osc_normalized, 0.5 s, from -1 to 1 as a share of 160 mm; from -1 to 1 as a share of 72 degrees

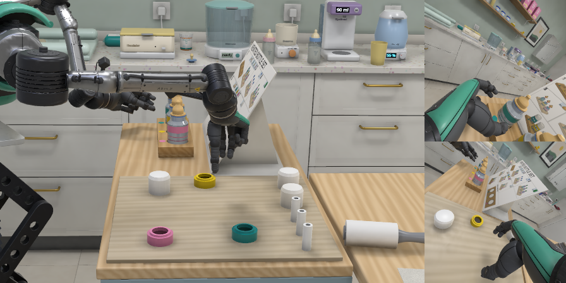R 342 -558 118, 1 0 -100, 79 62 1, 79, tips 15 -1 125, 24 94 126, 6 93 126, -10 40 66, -21 39 60. L 504 -5 89, 80 -48 -36, -51 -86 -1, 66, tips 15 -6 124, 24 -87 126, 6 -87 125, -10 -40 66, -22 -39 60. Base. Camera -542 -1703 642, 57 76 -32, 80 -59 2

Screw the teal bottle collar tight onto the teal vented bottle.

[-0.236, -0.665, -0.186, 0.003, -0.001, -0.170, -0.64, 0.000, 0.000, 0.000, 0.000, 0.000, 0.000, 0.000, 0.000, 0.000, 0.000, 0.000, 0.000, 0.000, 0.000, 0.000, 0.000, 0.000, 0.000, 0.000, 0.000, 0.000, -0.38, 0.000, 0.000, 0.000, 0.000, 0.000, 0.000, 0.000, 0.000, 0.000, 0.000, 0.000, 0.000, 0.000, 0.000, 0.000, 0.000, 0.000, 0.000]
